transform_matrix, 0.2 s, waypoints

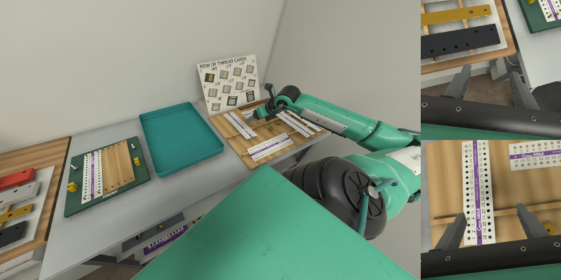R 413 -594 902, 55 -10 -83, -19 -98 -1, 78. L 467 433 933, 50 -35 -79, -57 -82 0, 60. Base. Head -39 46. Camera 114 -51 1345, 53 -44 -72, -63 -77 0
right matrix: 0.812 -0.193 0.550 0.413 -0.163 -0.981 -0.103 -0.594 0.560 -0.006 -0.829 0.902; gripper: 0.078
left matrix: 0.648 -0.570 0.504 0.467 -0.449 -0.822 -0.351 0.433 0.615 0.001 -0.789 0.933; gripper: 0.060
base: 0.000 0.000 0.000
head: -0.686 0.809

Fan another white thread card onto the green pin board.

right matrix: 0.812 -0.202 0.547 0.389 -0.170 -0.979 -0.109 -0.654 0.558 -0.005 -0.830 0.901
left matrix: 0.649 -0.570 0.504 0.467 -0.449 -0.822 -0.351 0.433 0.615 0.002 -0.789 0.933
